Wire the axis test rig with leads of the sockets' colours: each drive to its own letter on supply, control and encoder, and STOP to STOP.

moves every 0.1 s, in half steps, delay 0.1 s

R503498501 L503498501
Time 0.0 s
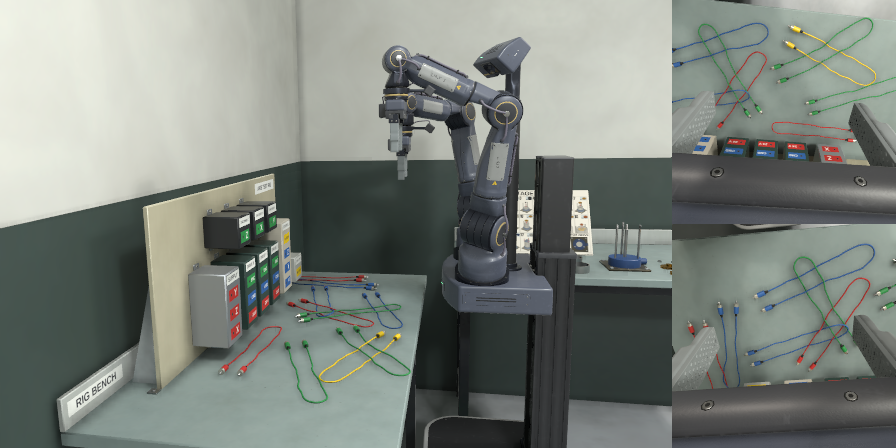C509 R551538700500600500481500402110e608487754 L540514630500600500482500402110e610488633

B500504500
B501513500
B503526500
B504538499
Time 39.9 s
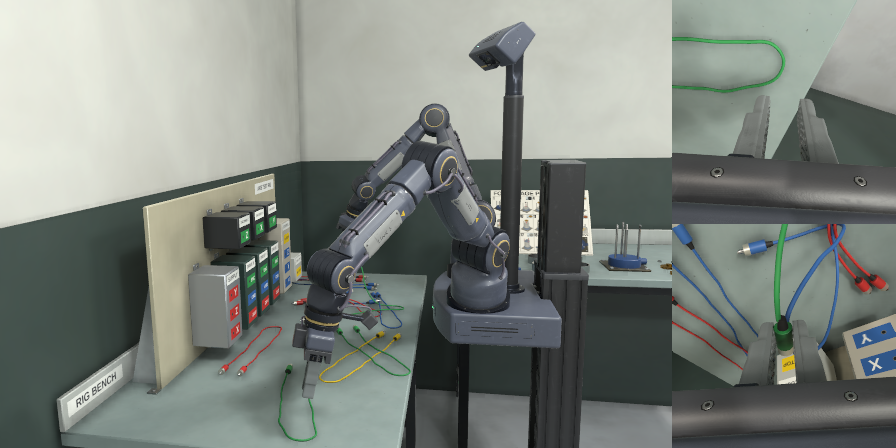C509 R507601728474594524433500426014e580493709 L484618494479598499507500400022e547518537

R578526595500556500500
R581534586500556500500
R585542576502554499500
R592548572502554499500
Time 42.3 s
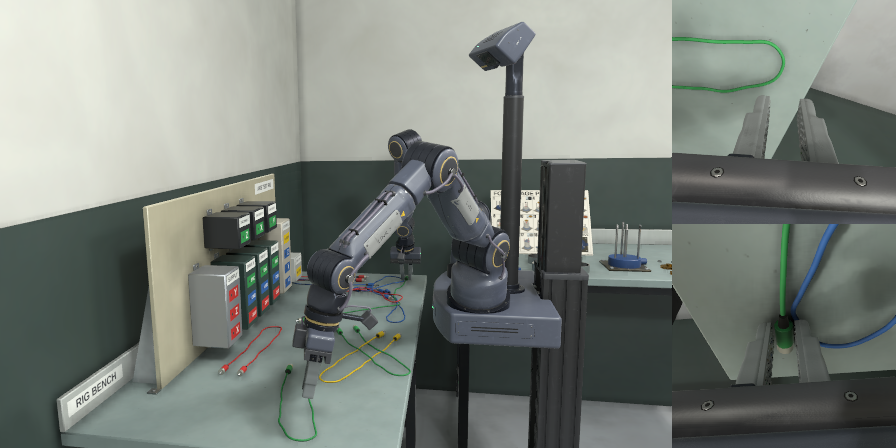C509 R564641775507593535402500520026e557513727 L484618494479598499507500400022e547518537

hold
R500500500
R500482492
R497456484500500500508
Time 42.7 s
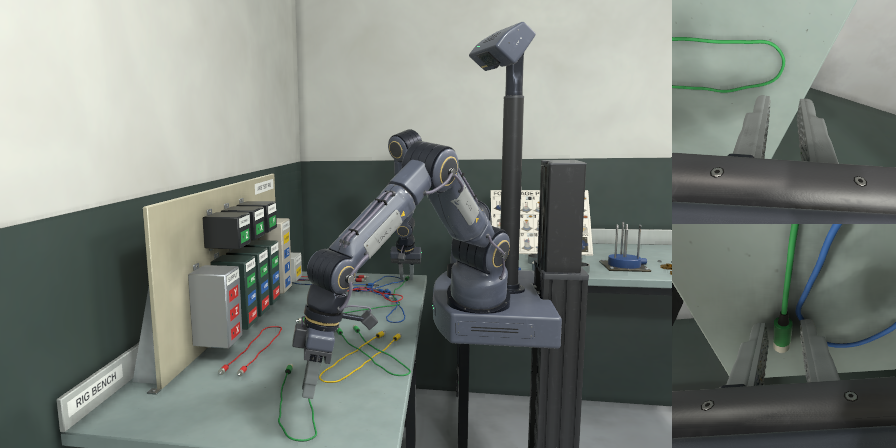C509 R564641775508593535402501520027e557513727 L484618494479598499507500400022e547518537

R497432476
R497420470
R497428471
R498444480 L503498501
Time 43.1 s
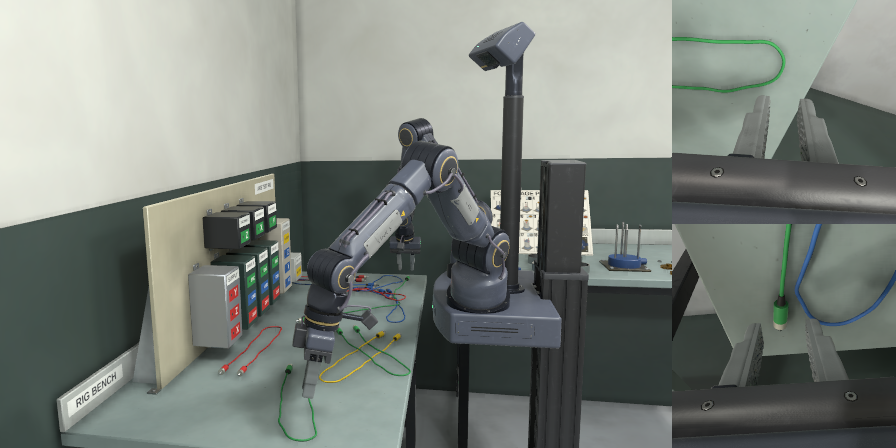C509 R562626769507593535402500520035e571499716 L485618494479598498507500400022e547518537

R499468490e538478486
R501488497
R502498499
hold
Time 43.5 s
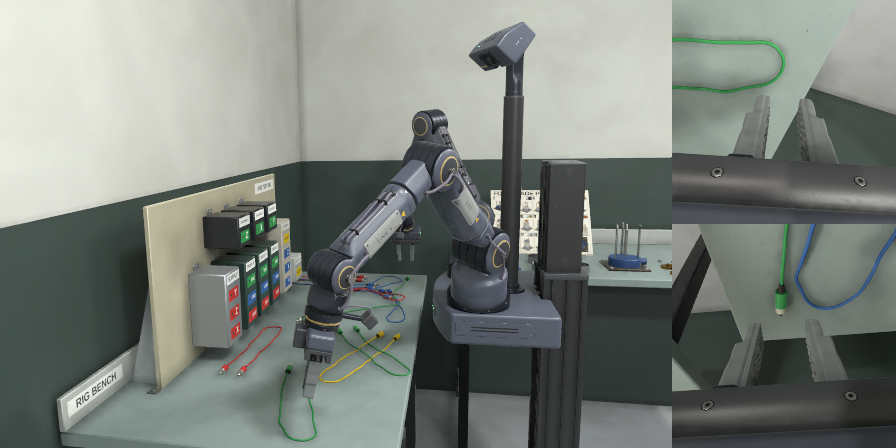C509 R562620767508593535402501520035e576496715 L485618494479598499507500400022e547518537

hold
R503500501
hold
hold
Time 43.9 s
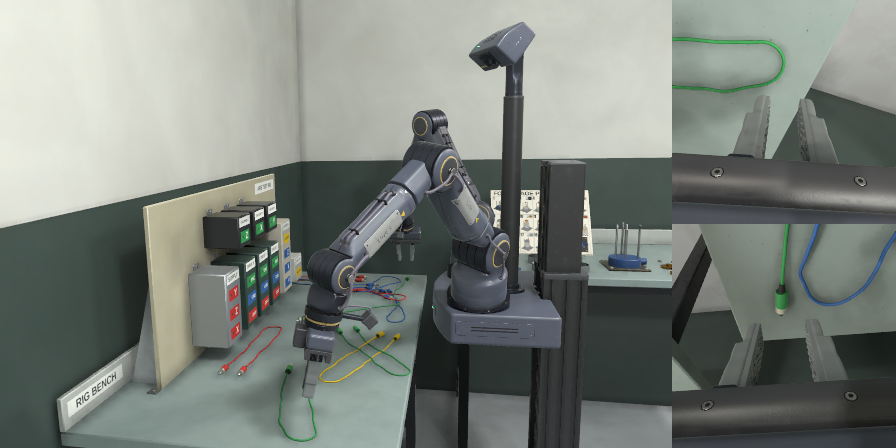C509 R562620767508593535402501520035e576496715 L485618494479598499507500400022e547518537

hold
hold
hold
hold
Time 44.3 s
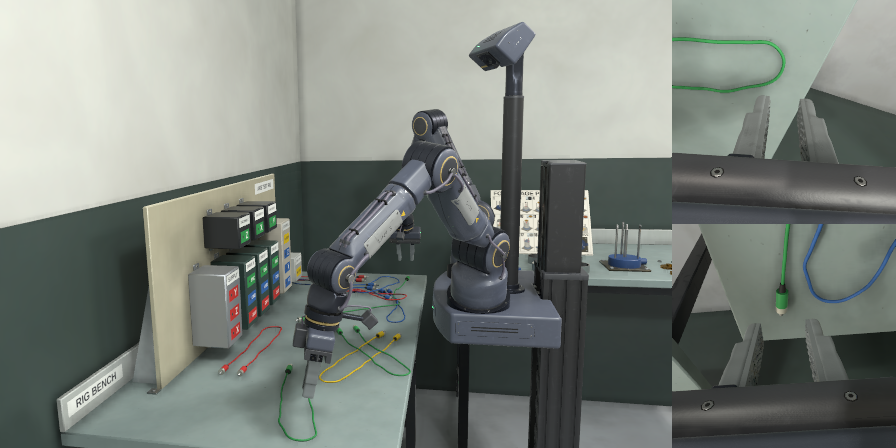C509 R562620767508593535402501520035e576496715 L485618494479598499507500400022e547518537

hold
hold
hold
hold
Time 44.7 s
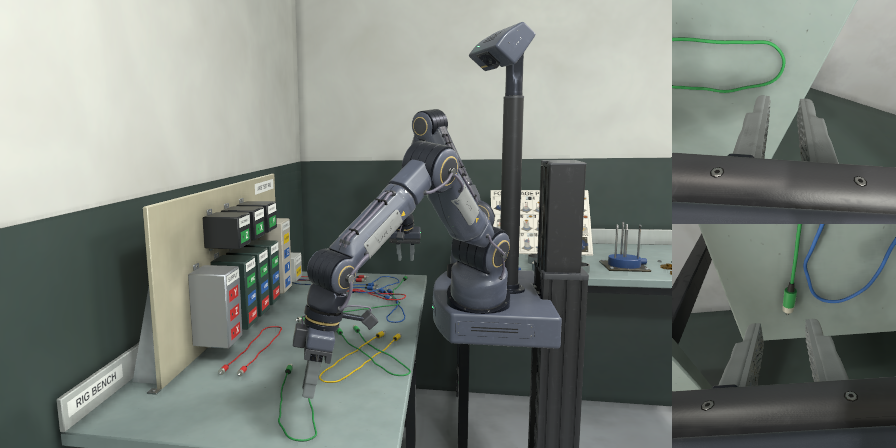C509 R562620767508593535402501520035e576496715 L485618494479598499507500400022e547518537

hold
hold
L494492529500498500512
L488488562500496500500
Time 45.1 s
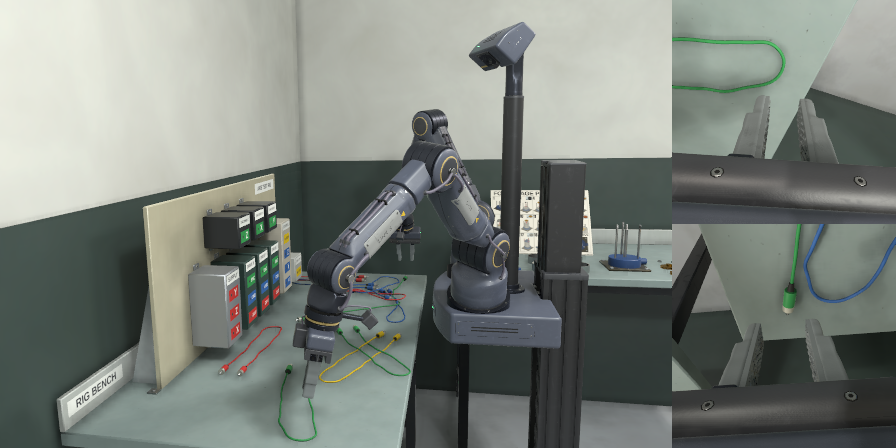C509 R562620767508593535402501520035e576496715 L485618495479598498507500400022e547517538

L483482593499494503500
L479478613499492504500
L476474625501490504500
L476476625501490502500
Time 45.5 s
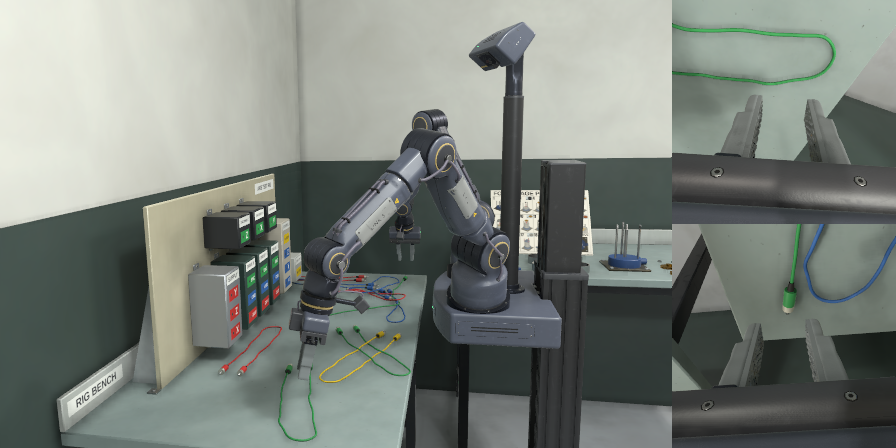C509 R562620767508593535402501520035e576496715 L480615516477597497512500401034e548508549

L477478627499490503500
L475478627499490503500
L475476627501490502500
L476478625501492502500
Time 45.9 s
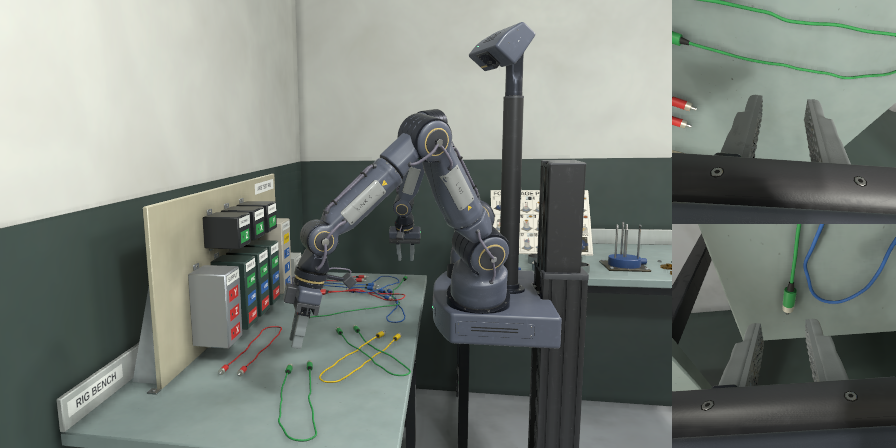C509 R562620767508593535402501520035e576496715 L475611540476597495519499402034e547503558

L479480628501490504500
L482484629501490504500
L487488632501490504500
L492494630499490503500
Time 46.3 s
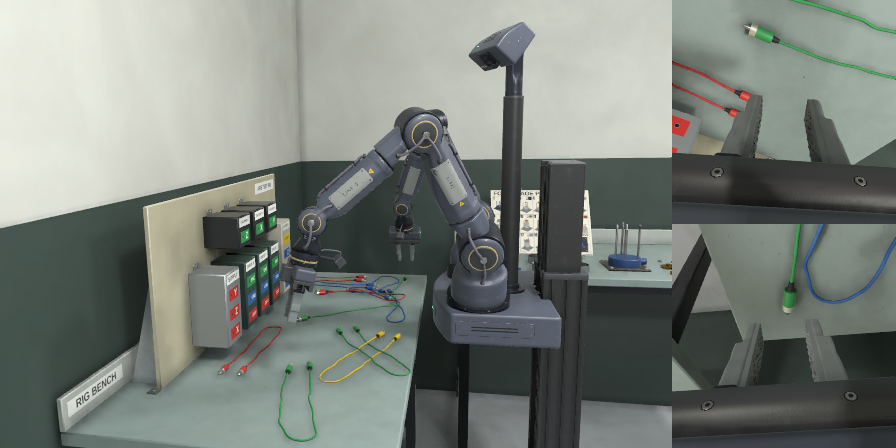C509 R562620767508593535402501520035e576496715 L470606571474596493526500404034e545499574

L497498631499490503500
L501502630499490503500
L505508630501490504500
L508512627501490504500
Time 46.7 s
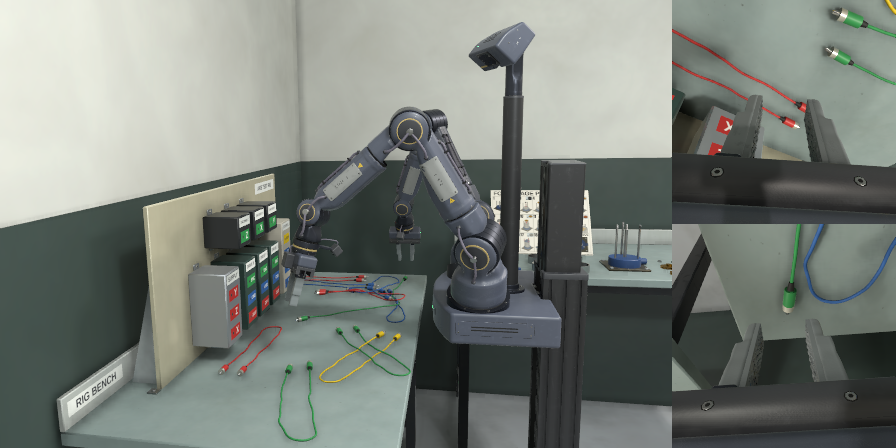C509 R562620767508593535402501520035e576496715 L469606599473596489534499406034e542499591

L513516628499490503500
L517520629499490503500
L518520626501490504500
L518520624501490504500
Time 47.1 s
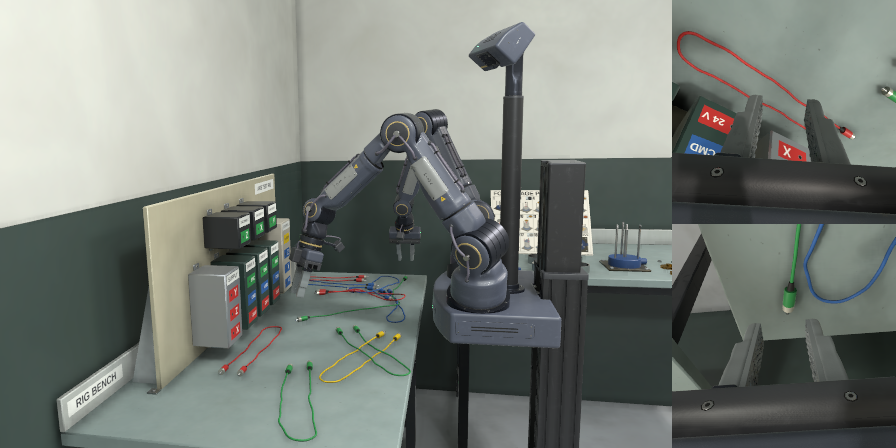C509 R562620767508593535402501520035e576496715 L471610624472595487540499408034e541502607

L518522626499490503500
L518524626499490503500
L517530616499488503500
L515540596499488503500
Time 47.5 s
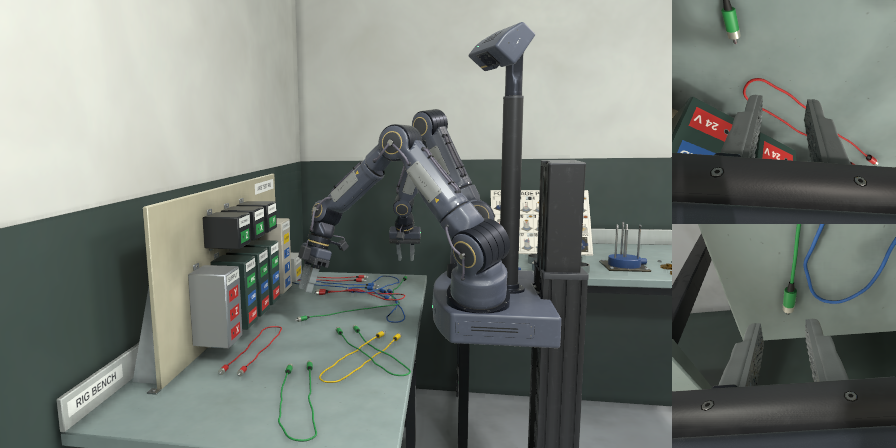C509 R562620767508594535402501520035e576496715 L475615654471594483548499412034e543512632

L511554563501490504500
L505558530501492504500
L503536510
L503510501
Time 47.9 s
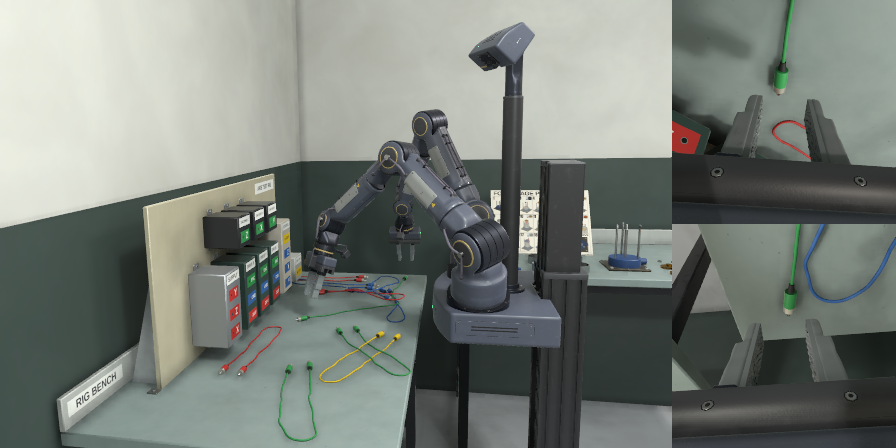C509 R562620767508594535402501520035e576496714 L477627666470593480554499416034e542521642

L501498497
hold
hold
hold
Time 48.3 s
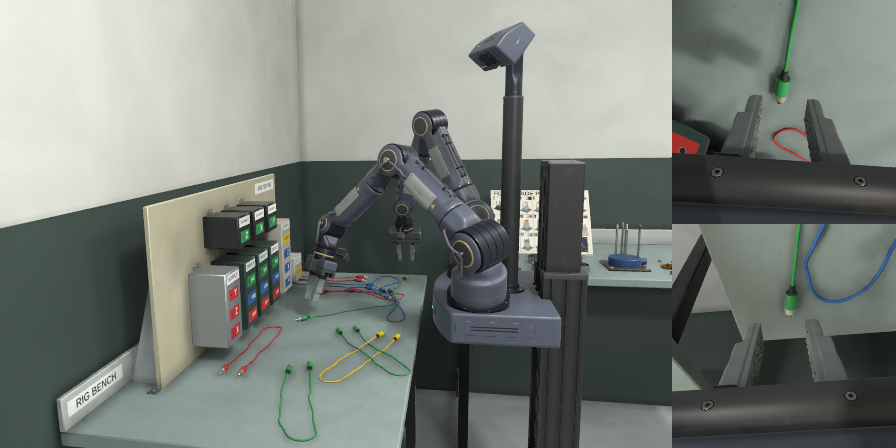C509 R562620767508594535402501520035e576496715 L477627667470593481554500416034e542521642

hold
L501500496
hold
hold
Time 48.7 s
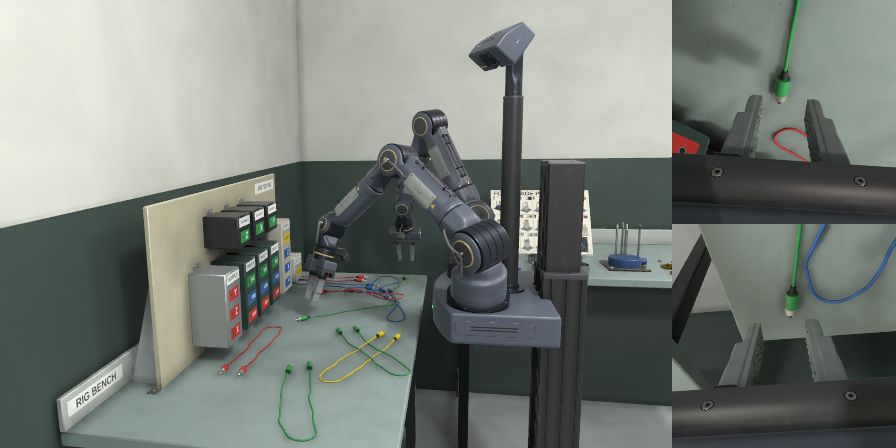C509 R562620767508594535402501520035e576496715 L477627666470593481554500416034e542521642

L501498497
hold
hold
hold
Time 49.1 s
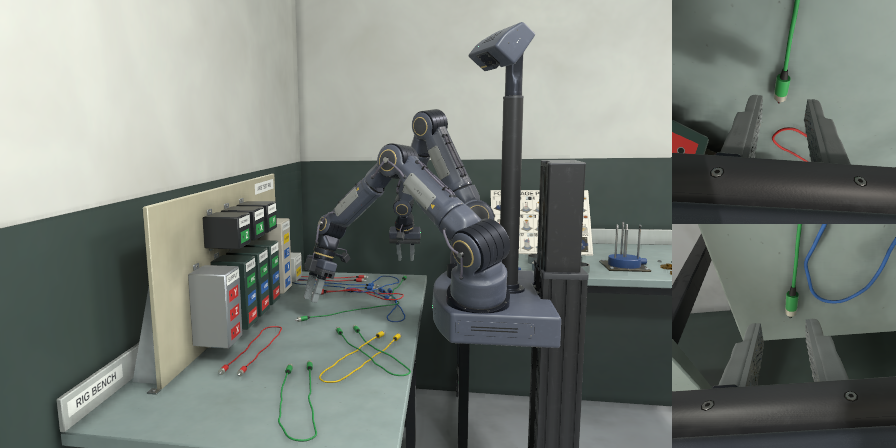C509 R562620767508594535402501520035e576496715 L477627666470593481554500416034e542521642

hold
hold
hold
hold
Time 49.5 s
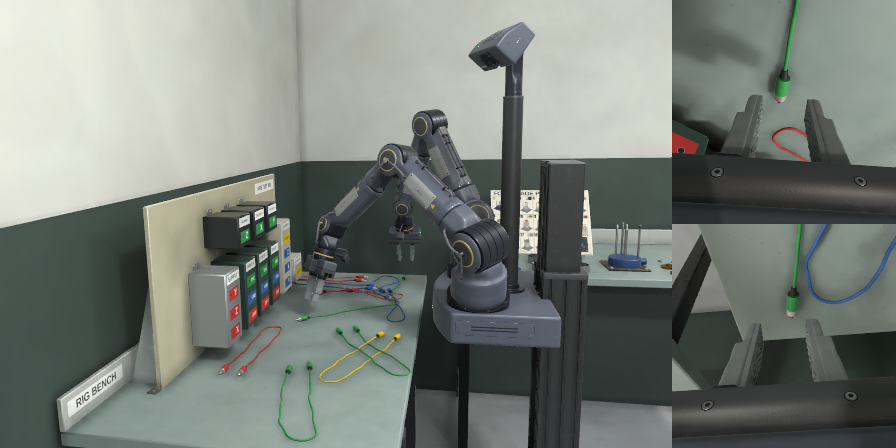C509 R562620767508594535402501520035e576496715 L477627666470593481554500416034e542521642

hold
L492520494500504500500
L484540488500508500500
L483546486500508500500
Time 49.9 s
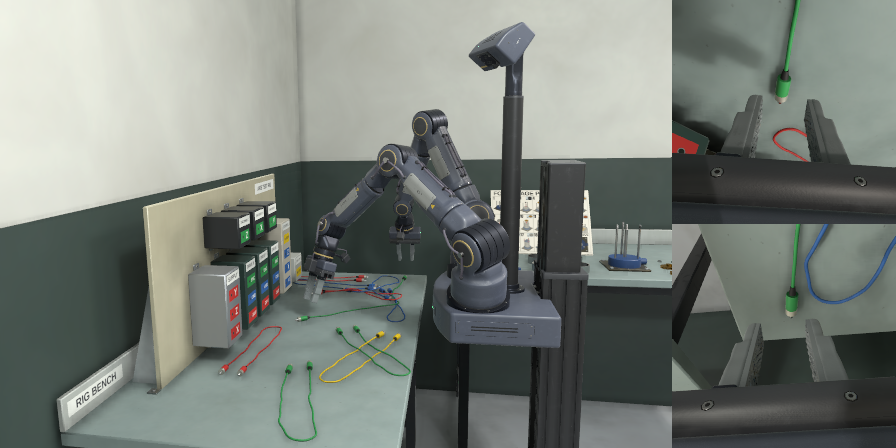C509 R562620767508594535402501520035e576496715 L476629666470593481553500415034e541522642

L486542488
L487536492
L489534491
L494520494
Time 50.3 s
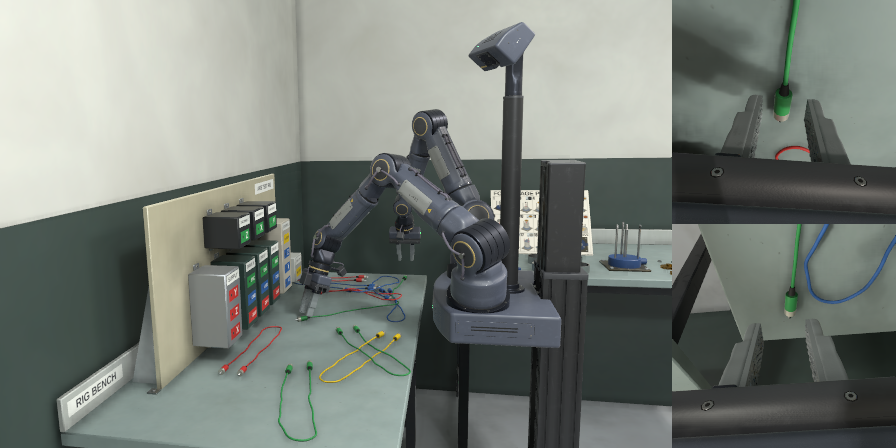C509 R562620767508594535402501520035e576496715 L472639664469593482550500413034e537528643

hold
hold
L502496499500500500466
hold
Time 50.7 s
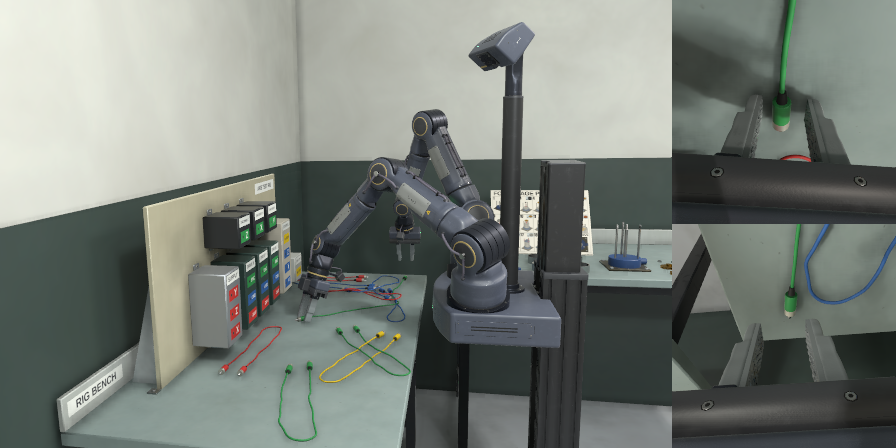C509 R562620767508594535402501520035e576496715 L471641663469593482550500413034e536530644

hold
hold
hold
hold
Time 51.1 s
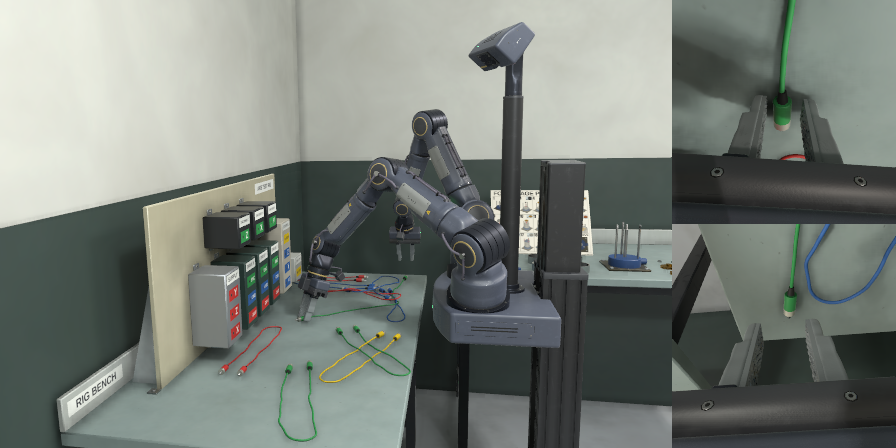C509 R562620767508594535402501520035e576496715 L471641663469593482550499413014e536530644

hold
hold
hold
hold
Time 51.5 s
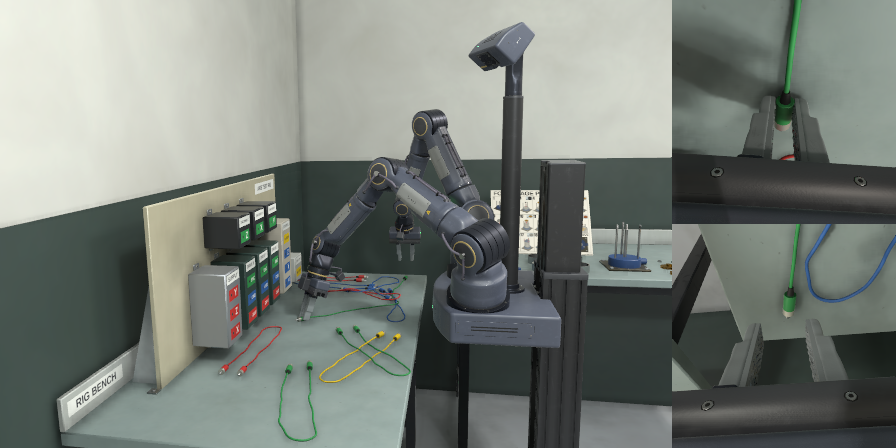C509 R562620767508594535402501520035e576496715 L471641663469593482550499413014e536530644

L501500497
L505486496500498500500e500490492
L508460493500492500500
L519446488500478500500
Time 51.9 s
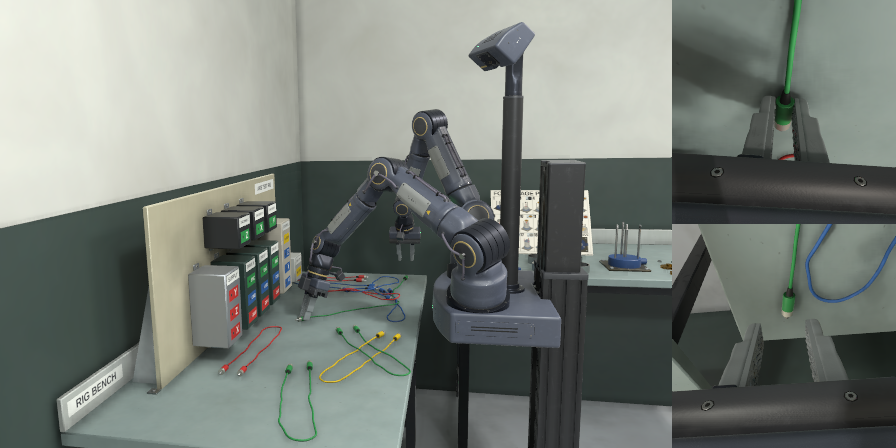C509 R562620767508594535402501520035e576496715 L472640663469593481551499414014e536529643

L539458477500454500500
L556478470500438500500
L561490468500430500500
L565494467500426500500
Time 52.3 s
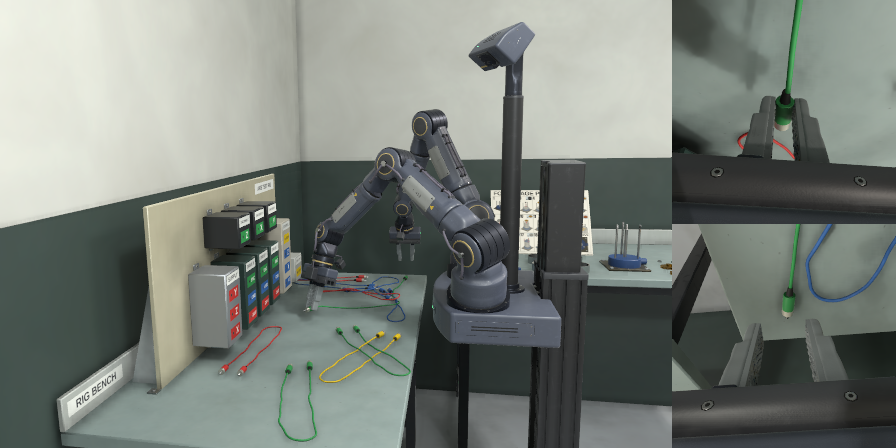C509 R562620767508594535402501520035e576496715 L481632658478593472578500437014e543523644

L568498468500424500500
L571500472500424500500
L572502475499426498500
L575504479499426498500
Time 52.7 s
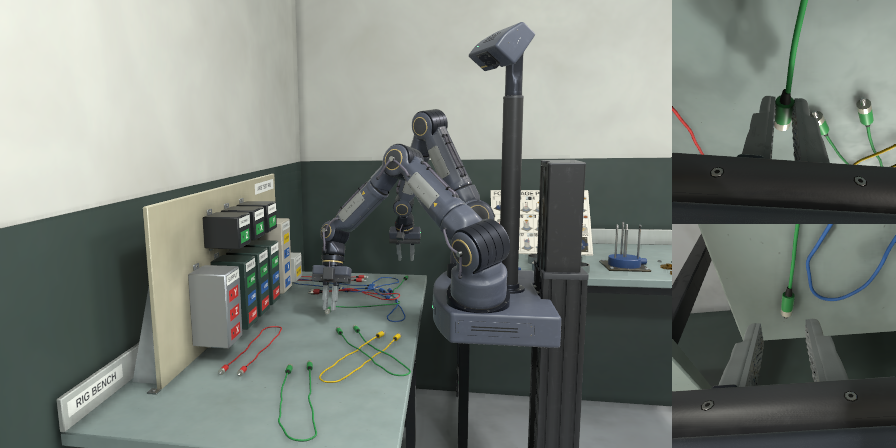C509 R562620767508594535402501520035e576496715 L493632653493593465598500482014e547522646

L578506480500426500500
L581510483500426500500
L579512486500428500500
L572514490500436500500
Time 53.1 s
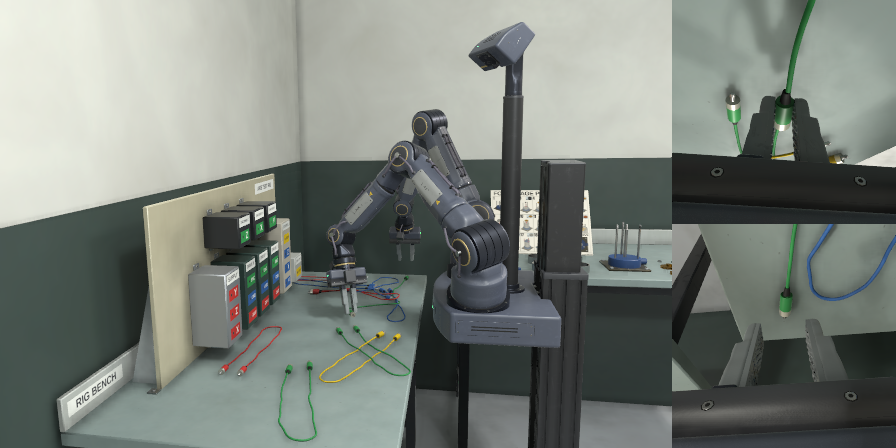C509 R562620767508594535402501520035e576496715 L510633649513593467593500537014e551520647

L563514493500444500500
L546518494502458499500e516508516
L528530495502476499500e515524529
L514532498500488500500e508528527
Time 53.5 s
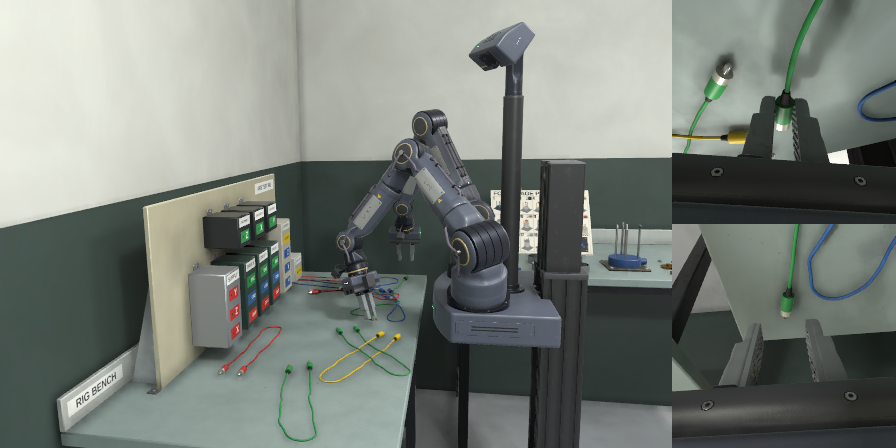C509 R562620767508594535402501520035e576496715 L523637648526593475570500572014e554520649

L506516498e502516514
hold
hold
hold
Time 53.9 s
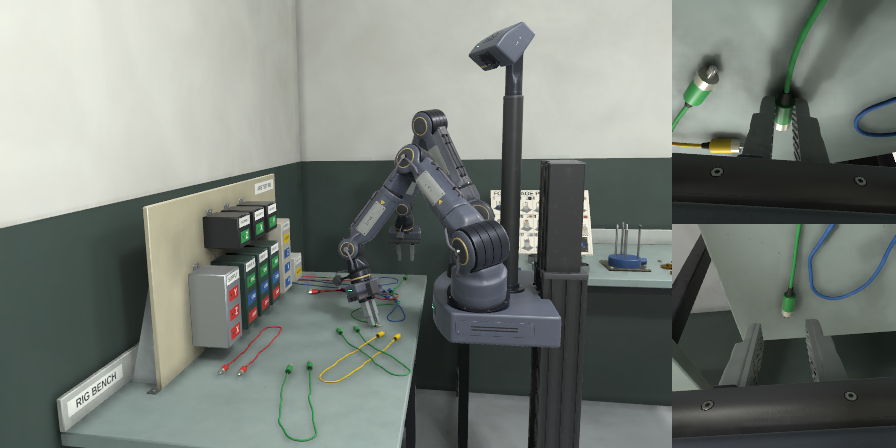C509 R562620767508594535402501520035e575496715 L525641648527593476566500575014e555523653

hold
L501498497500500500512
hold
hold
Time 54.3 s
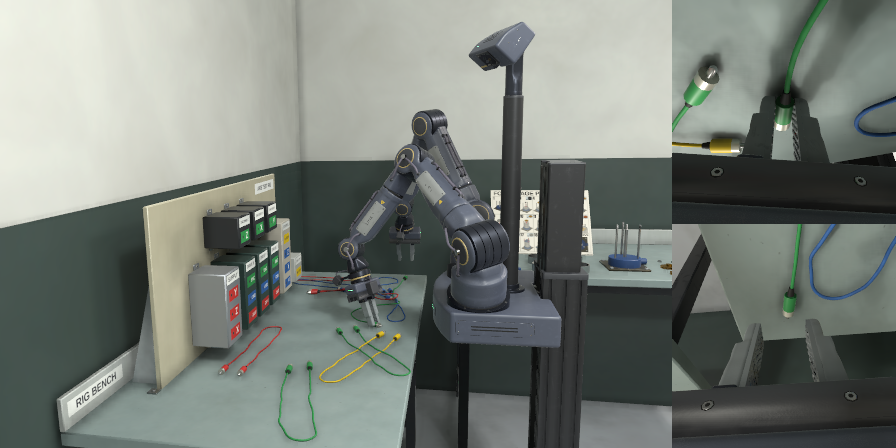C509 R562620767508594535402501520035e575496715 L525641648527593476566500575014e555523652

hold
hold
hold
L498490501
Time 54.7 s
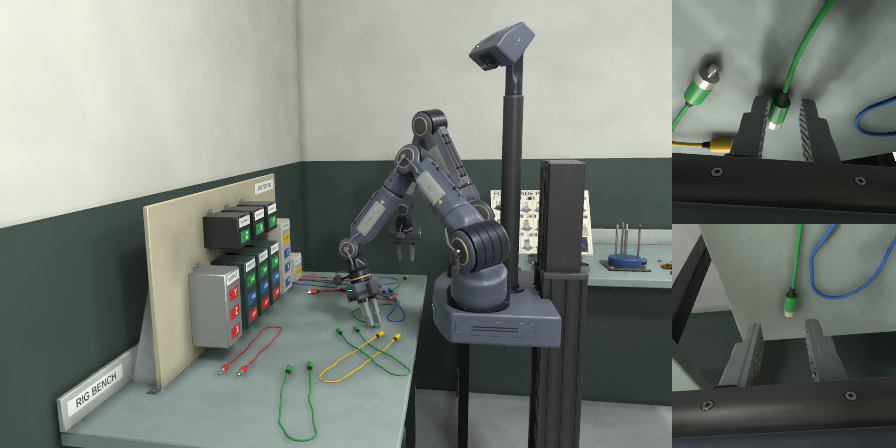C509 R562620767508594535402501520035e575496715 L525641648527593476566500575026e555523652

L492466507
L483442514500500500508
L480426517
L480424517
